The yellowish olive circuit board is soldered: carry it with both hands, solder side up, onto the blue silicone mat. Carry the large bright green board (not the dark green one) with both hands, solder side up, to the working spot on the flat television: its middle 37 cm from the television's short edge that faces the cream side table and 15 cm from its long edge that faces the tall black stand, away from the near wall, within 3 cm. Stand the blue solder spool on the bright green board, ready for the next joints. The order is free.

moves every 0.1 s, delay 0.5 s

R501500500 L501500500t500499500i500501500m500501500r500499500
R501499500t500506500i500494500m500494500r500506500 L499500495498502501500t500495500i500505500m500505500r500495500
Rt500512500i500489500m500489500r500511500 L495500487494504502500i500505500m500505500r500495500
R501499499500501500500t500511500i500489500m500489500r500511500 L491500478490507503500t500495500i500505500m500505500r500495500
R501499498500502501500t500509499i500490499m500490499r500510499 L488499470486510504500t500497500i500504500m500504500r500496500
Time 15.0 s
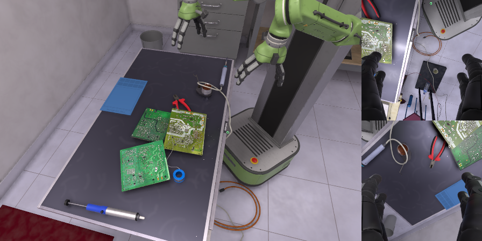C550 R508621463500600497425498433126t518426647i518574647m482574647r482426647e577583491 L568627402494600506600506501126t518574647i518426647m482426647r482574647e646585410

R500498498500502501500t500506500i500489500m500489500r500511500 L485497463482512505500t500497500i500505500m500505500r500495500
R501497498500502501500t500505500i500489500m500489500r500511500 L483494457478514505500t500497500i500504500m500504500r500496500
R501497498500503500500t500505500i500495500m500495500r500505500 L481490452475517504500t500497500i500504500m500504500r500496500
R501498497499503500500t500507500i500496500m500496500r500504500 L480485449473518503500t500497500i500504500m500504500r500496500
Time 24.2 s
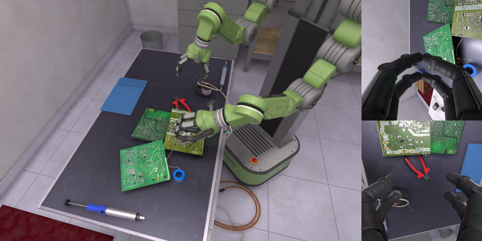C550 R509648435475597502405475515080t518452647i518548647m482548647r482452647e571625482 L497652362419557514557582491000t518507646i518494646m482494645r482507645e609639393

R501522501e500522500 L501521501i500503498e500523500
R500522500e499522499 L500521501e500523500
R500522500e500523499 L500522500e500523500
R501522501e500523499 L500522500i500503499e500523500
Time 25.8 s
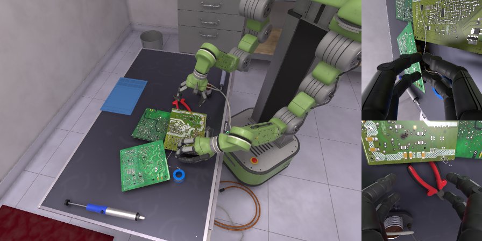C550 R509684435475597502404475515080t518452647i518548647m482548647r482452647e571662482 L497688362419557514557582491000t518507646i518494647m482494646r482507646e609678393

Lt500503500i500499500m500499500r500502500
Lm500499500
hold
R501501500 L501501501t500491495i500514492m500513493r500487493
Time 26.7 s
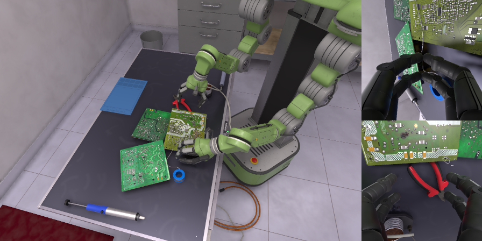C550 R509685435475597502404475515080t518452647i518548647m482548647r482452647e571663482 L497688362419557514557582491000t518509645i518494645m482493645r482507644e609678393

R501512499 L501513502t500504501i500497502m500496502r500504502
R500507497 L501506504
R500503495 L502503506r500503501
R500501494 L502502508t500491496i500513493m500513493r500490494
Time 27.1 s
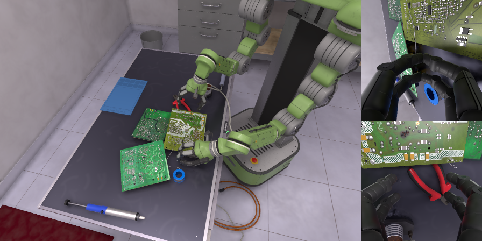C550 R509692435474597502405474515080t518452647i518548647m482548647r482452647e572669483 L497695362419557514556582490000t518506643i518497643m482495643r482505642e610680394

R500500494 L502502508t500480489i500528481m500528482r500475484
R503499495 L504502508t500475485i500534474m500535475r500468477
R506499497 L507502508t500476486m500534476
R508499497 L509501509t500476486i500534475m500534477r500469479
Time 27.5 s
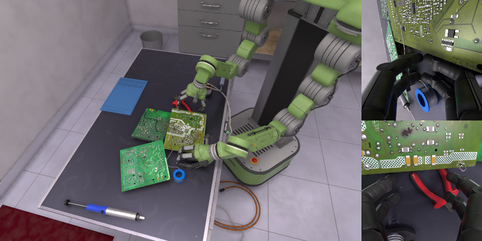C550 R509697434474596502405474515080t518452647i518548647m482548647r482452647e572671482 L497699363419557513556582490000t518510644i518494645m482491645r482506643e612680395

R507498496 L508501509501499500500m500535477r500469479
R505498494t501499500 L505501509t500476486i500535475r500468479
R503498493t502499500 L503501509m500536476
R502497493t502499499 L502500509m500536475
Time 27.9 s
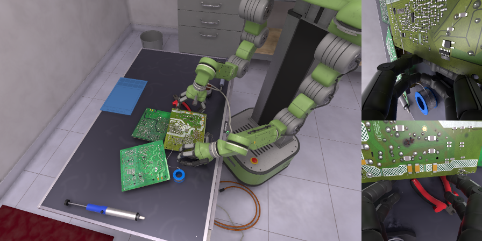C550 R509697432474596503405474515080t518452647i518548647m482548647r482452647e572671482 L498699365419557513556582490000t518506643i518496644m482494643r482503641e613681396

R501495493 L501498510t500476485i500536474r500467477
R501492493t503499499i500499499 L501495510t500475485
R501488493 L501491509m500537474
R501483493 L501486509
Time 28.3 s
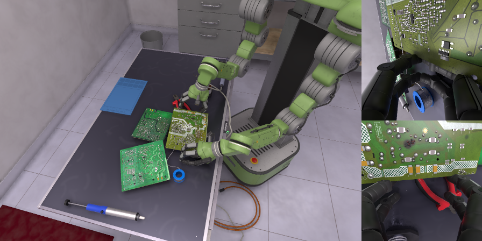C550 R511697432474596502405473514080t517453647i518549647m482548647r482452647e573671483 L500699366419557514556582490000t518505643i518496644m482494644r482503642e615681397

R501479493t503499500 L501481510i500536473r500466476
R501477493 L501478510
R501478493 L501479510
R501484493 L500485510
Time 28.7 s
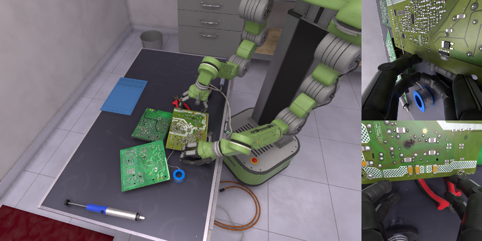C550 R511696432474596502405474514079t517453646i518548647m482548647r482452647e572671483 L500699366419557514556582489000t518505644i518496644m482494644r482503643e615681397

R502492493i500501501 L500493510
R501496493500501500500t502499501
hold
Ri500501500
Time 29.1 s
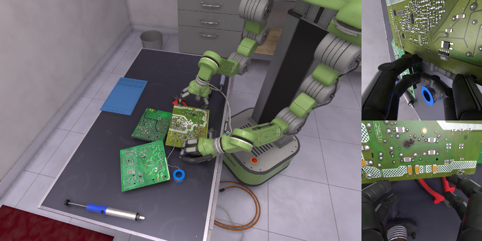C550 R511688432474596502405474514079t519452646i518547646m482548647r482452647e571665481 L501691366419557514556582489000t518505644i518496645m482494645r482503643e613680396

hold
hold
R496495497 L496495514
R490491502 L491491518
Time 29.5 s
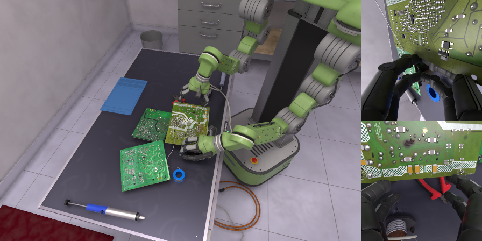C550 R511686432474596502404474514080t519452647i518548647m482548647r482452647e571664481 L501689366419557514556582489000t518505644i518496645m482494645r482503643e613679396

R483487507499500500500 L485487523500497500500
R477484511499499500500t502500500 L480485527
R471483516500499500500 L474483532501497500500
R466482520500499501500t502501499i500501499 L470481536501496500500
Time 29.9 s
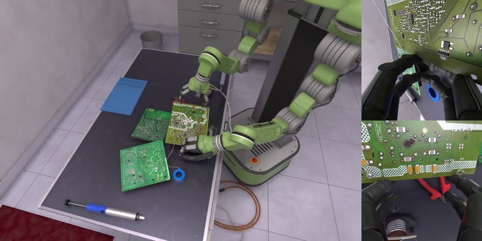C550 R511685432474596503404474514080t519451647i518548647m482548647r482452647e571663481 L500689366419557514556582489000t518505644i518496645m482494645r482503643e612679396

R461482524500499501500 L466481540501496500500
R457482526499498501500 L463480542501496500500
R456482527499498500500t501499500e472484498 L461480543501496500500e483494507
R455483528500498500500e471481500 L461480544501495501500e467488513
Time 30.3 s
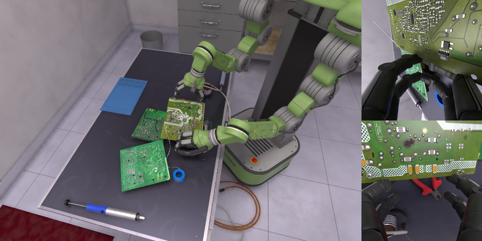C550 R503681438474597502404474512080t519451647i518548647m482548647r482452647e567660481 L493684372419557512556582490000t518505644i518496645m482494645r482503643e607677396

R456483528500498501500e470481501 L461480544e465486514
R456483527500498502500i500501500e467484502 L461480544501496500500e464482516
R456482527500498501500e465484504 L461480544501496501500e465479518
R456482527500498501500e463483505 L461479544501496501500e465476519
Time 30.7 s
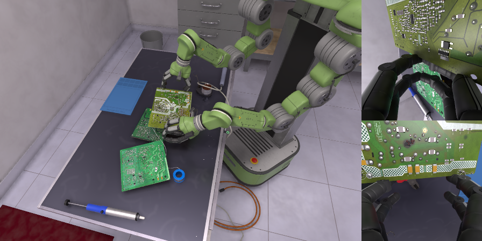C550 R489675449474597501404474509079t519453646i518548646m482548647r482452647e561657481 L481679382419558510557582492000t518505644i518496645m482494645r482503643e599674397

R456482527499498501500e462483507 L461479544501496501500e465473521
R456482527499497502500i500501501e462482509 L461479544501495501500e465470522
R457482527 L462480544501495501500e465467523
R457483526500498501500 L462479543501496501500e465463524
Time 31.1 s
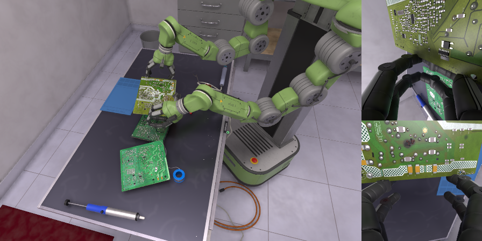C550 R467669465474597500403474504079t518452646i518548646m482548647r482452647e545648483 L463672398418558506557582495000t518505644i518496645m482494645r482503643e583667403

R459486524500497501500 L464482541501496501500e469461523
R463490521 L468487538501496501500e472459523
R469495517499498502500t501498501 L473492535501496501500
R474498513499498502500 L477494531
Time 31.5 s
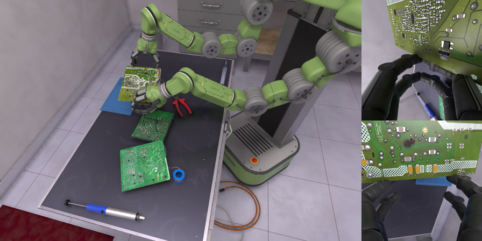C550 R448663480475597499403475500080t518453646i518549647m482548647r482452647e529639488 L447666412418557502557582498000t518505644i518496645m482494645r482503643e569655410

R481501509t501498500i500499499 L483497526501497501500
R486502504500499502500 L488497521
R494501499 L495496516
hold
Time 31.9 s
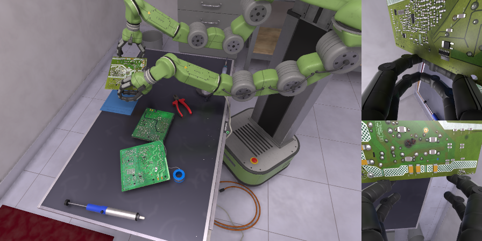C550 R431659493475597498403475497080t518453646i518549647m482548647r482452647e515631494 L432662425418557499557582499000t518505644i518496645m482494645r482503643e558640417

hold
R503498491
R502499491 L502495508
R502502491e498505497 L502498508e497495506
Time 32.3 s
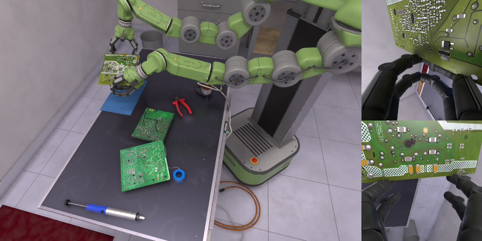C550 R423660499475597498403474495080t518452647i518548647m482548647r482452647e511628496 L425663432418557497557582500000t518505644i518496645m482494645r482503643e553630421

R503508491e498512497 L502504508e497502506
R503516491t502499499e499519497 L502512508e498511506
R503523491e499524497 L502519508e498516506
R502528491e499528497 L502523508e498517506
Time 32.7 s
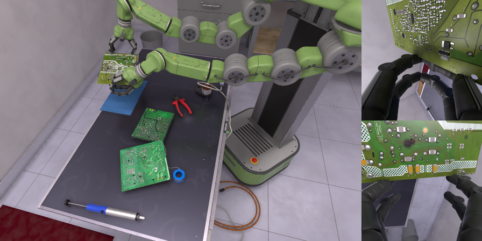C550 R423660499474596498404474495080t518452647i518548646m482548647r482452647e511628496 L425663432418557498557582500000t518505644i518496645m482494645r482503643e553630421

R503527492t501499500e499527497 L502522509e498517506
R503524492499500500500e499526497 L503519509e498517506
R503519491e499522497 L503514508e498515506
R503517491e499520496 L503513508e498513505
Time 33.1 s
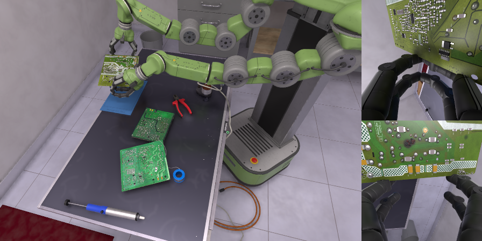C550 R423665499474596498404474495080t519452646i518548646m482548647r482452647e511635496 L425668432418557497557582500000t518505644i518496645m482494645r482503643e553636421

R503516491e499519496 L502512508e497512506
R503518491e499521497 L502514508e498513506
R502519491e499521497 L502514508e498513506
R502517492t501499501i500501501e499519497 L502512508e498512506
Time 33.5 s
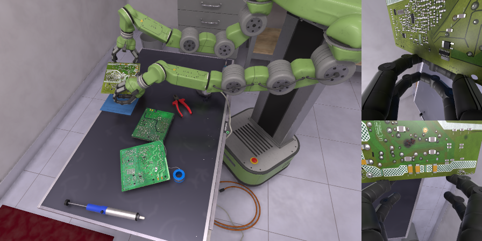C550 R423676499474597497404474495080t519452646i518548646m482548647r482452647e511646497 L425679432418557497557582500000t518505644i518496645m482494645r482503643e553646421

R503511492e499516497 L502507509e498511506
R503504492t500499501 Le498505506
hold
Rt501499500
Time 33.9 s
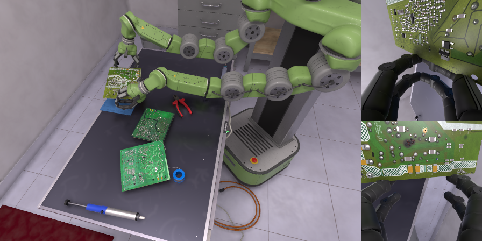C550 R423684499474597497404474495079t519452646i518548646m482548647r482452647e511654497 L425687432418557497557582500000t518505644i518496645m482494645r482503643e553654421

Rt501499499i500500499
hold
R502501491 L502496508
R503506491 L502501508
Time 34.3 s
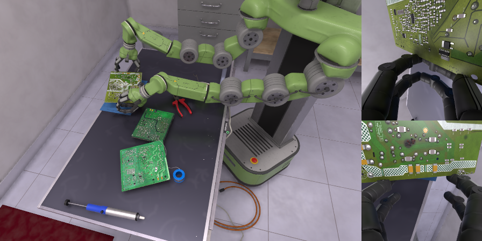C550 R423689499474597498404474495080t518452647i518549647m482548647r482452647e510658497 L425692432418557497557582500000t518505644i518496645m482494645r482503643e553659421

R503512491 L502507508
R503515491t502499500 L502509508
R502513491 L503508508
R502509491i500499500 L503504508
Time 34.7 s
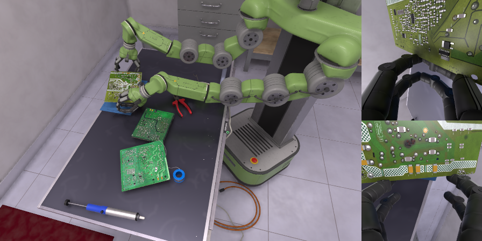C550 R423688499474597498404474495080t518452647i518548647m482548647r482452647e510658497 L425691432418557497557582500000t518505644i518496645m482494645r482503643e553659421

R503506491 L502501508
R503504491 L502498508
R503502491 L503498508
R502502491 L503498508
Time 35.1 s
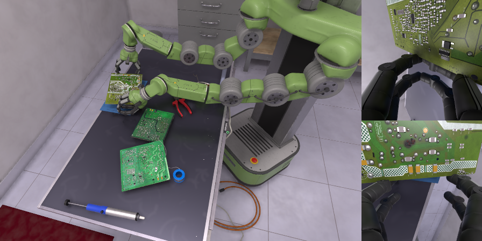C550 R423694499474597498404474496080t518452647i518548647m482548647r482452647e511661497 L425696432418557497557582500000t518505644i518496645m482494645r482503643e553660421

L502498508
hold
L502497508501498500500
hold
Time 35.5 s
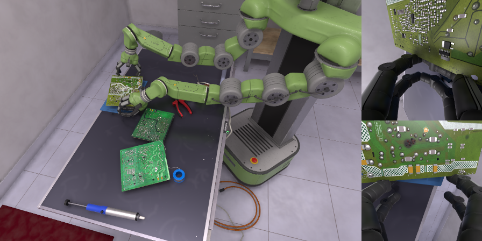C550 R423696499474596497404474495080t519452647i518548647m482548647r482452647e511663497 L425698432418557498557582500000t518505644i518496645m482494645r482503643e553660421

Rt501495500i500503500m500504500r500496500
R503501492t501493500i500505500 L503498507
R502501493t501493500i500505500 L503499506
R502501496i500505500 L503500504
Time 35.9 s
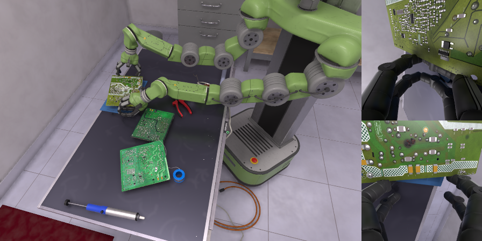C550 R423696499473596497404473495080t519452647i518548646m482548647r482452647e511663497 L425698432418557498557582500000t518505644i518496645m482494645r482503643e553660421

R501500498i500505500 L503501501
R501500500t501496500 L504501499
R501499502t501497500 L504501497
R501499504t500498499i500503499 L503500495
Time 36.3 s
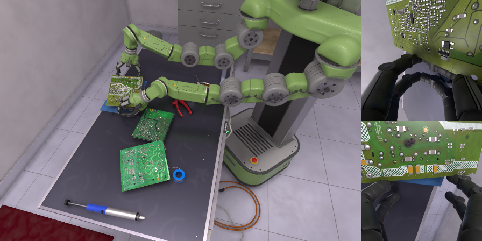C550 R423696499474596497404473495084t519450647i518550647m482551647r482449647e511663497 L425698432418557498557582500000t518505644i518496645m482494645r482503643e553660420

R501498505t500500499i500501500 L502498494
R501498506t499503500i500498500 L502498493t500477487i500534477m500534477r500469480
R501495505 L502495494t500475485i500537473m500537474r500466476
R501489503t499503500 L502489496m500537473
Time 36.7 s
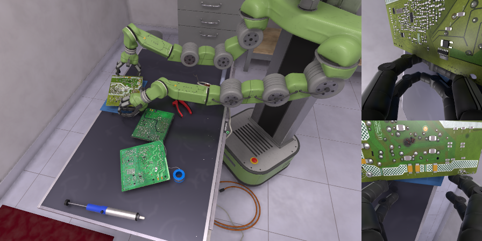C550 R422696500474596497404474495092t519445647i518553647m482552647r482448647e511662497 L425699431418557498557582501000t518505644i518496645m482494645r482503643e553661420

R502482502 L502483498t500475484
R502475502t500501500 L502475498
R501473502 L502472498
R501480501 L502481498t500481489i500530480m500530481r500474483
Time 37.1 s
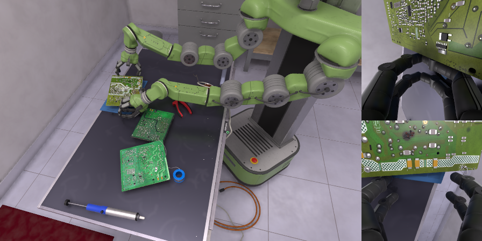C550 R422696502474597497404474495092t519446646i518554647m482552647r482448647e511662498 L425699429418557497557582502000t518505644i518496645m482494645r482503644e554662419

L502493499t500488493i500521488m500521488r500482490
Lt500495497i500511494m500511494r500492496
Lt500502500i500501499m500501499r500502500
Lt500502500m500501499r500502500
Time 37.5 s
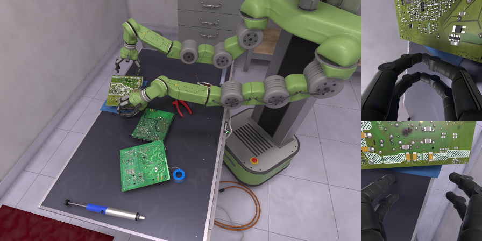C550 R422688503474596497404474496089t518448646i518553647m482552647r482448647e510657499 L425691428418557497557582502000t518505644i518495645m482494645r482503644e553661419

Li500501499m500501499r500501500
R502498499 L502498499
R502498498 Lt500494497i500509495m500509495r500491496
Lt500483490i500524485m500524485r500476486
